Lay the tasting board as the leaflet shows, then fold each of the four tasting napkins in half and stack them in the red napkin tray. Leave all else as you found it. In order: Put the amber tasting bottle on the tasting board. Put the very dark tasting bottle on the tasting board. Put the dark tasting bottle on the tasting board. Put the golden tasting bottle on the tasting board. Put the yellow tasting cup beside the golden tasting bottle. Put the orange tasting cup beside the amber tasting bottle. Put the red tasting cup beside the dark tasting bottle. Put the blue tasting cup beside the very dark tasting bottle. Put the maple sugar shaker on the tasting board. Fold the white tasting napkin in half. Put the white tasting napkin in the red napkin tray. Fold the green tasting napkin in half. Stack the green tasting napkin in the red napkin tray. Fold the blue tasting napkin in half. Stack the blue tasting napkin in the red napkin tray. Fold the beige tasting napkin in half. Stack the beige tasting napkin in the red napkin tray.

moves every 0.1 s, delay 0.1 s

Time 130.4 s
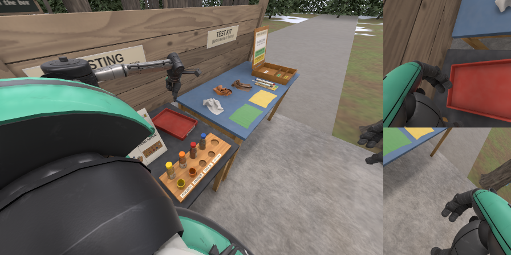C545 R614573300500600500560500580051t515514624i524579625m506579626r490540566l479539559e611544198 L472601411482598489513491401054t515488625i524419626m506418626r490460566l478461560e421542335 E545545

L452498507500484499500
L453499504500483499500
L455499502499483500500
L457499500499483500500
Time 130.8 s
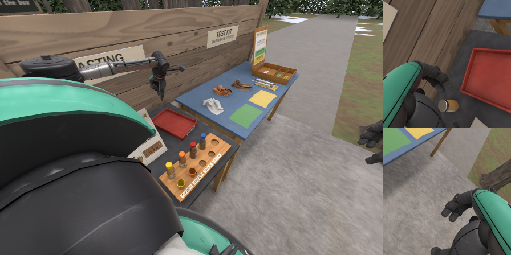C545 R614573300500600500560500580051t515514624i524579625m506579626r490540566l479539559e612544198 L452601414487598485536490407054t515488625i524419626m506418626r490460566l478461560e415539332 E545545

L459500498499483499500
L458501494499483499500
L456501491499483499500
L452501487499482499500
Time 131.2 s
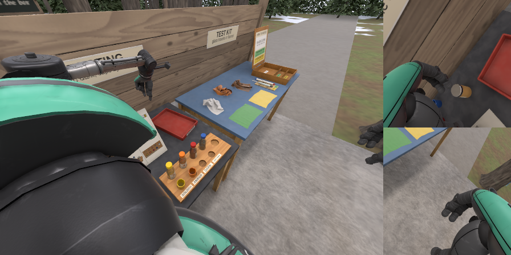C545 R614573300500600500560500580051t515514624i524579625m506579626r490540566l479539559e611544198 L434601412493598481558488420054t515488625i524419626m506418626r490460566l478461560e411537328 E545545

L451502484499481499500
L449503482499481500500e486495485
L449503481499481499500e486497483
L449503480500482499500
